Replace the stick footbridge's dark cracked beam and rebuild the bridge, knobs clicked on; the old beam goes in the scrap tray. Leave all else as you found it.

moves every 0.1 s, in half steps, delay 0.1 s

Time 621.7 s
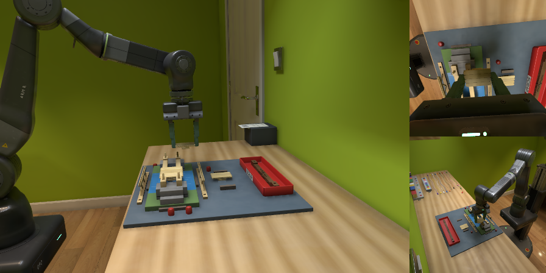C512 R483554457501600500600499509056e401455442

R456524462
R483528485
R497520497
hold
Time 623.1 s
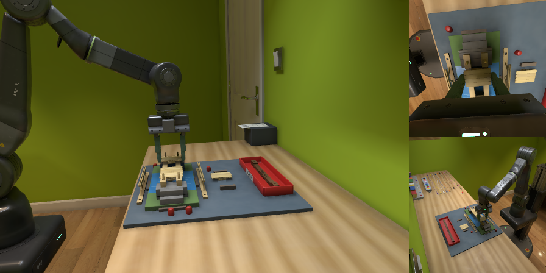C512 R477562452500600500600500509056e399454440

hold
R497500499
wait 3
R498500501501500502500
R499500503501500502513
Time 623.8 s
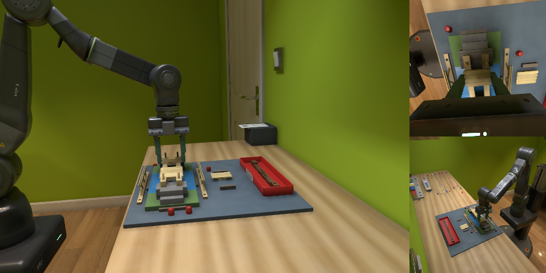C512 R477562452500600500600500509056e400454440

hold
hold
R497500499
hold
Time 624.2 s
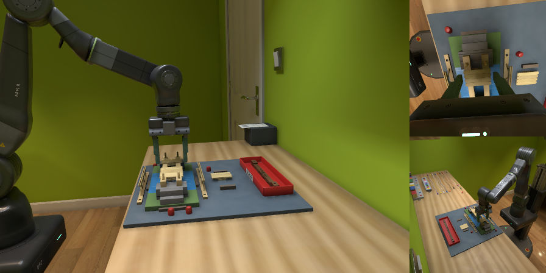C512 R477563452499600500600501509069e400455441

hold
hold
R504482498
R516468496
R548472491
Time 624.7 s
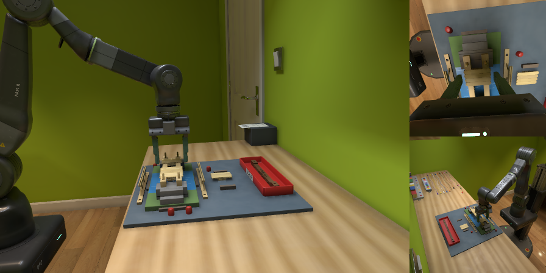C512 R478560452500600500600500509069e400454440

R583486487
R603496483
R605504482
R597522484
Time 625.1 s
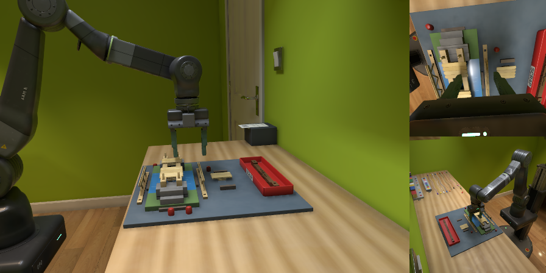C512 R497558449499600500600501509069e416461442

R583540485
R550544490
R518538497
R502520499
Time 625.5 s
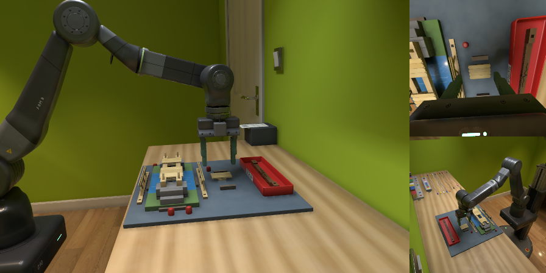C512 R512566447499600500600501509069e428469443

hold
hold
R500508500499498498500
R499518498
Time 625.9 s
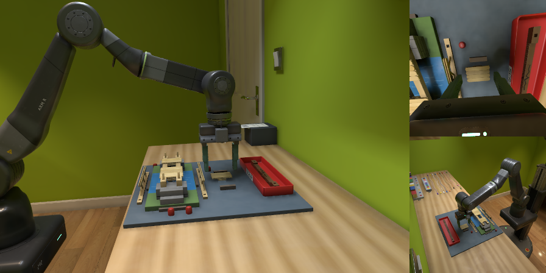C512 R512568447500600500600500509069e429470443

R499522498
R499520498
R497514499
R497508499
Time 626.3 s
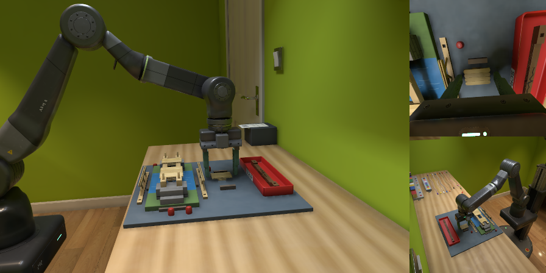C512 R512572446500600500599500510069e430471443

hold
hold
R498500501500500500460
R498500501500500500460
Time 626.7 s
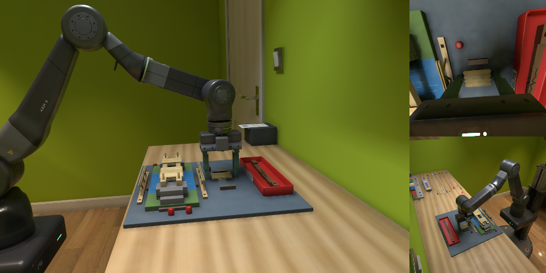C512 R512573446500600500599500510069e431471444

R498498501502500499460
R499498498502500499460
R499498498500500500490
R498498501500500500490
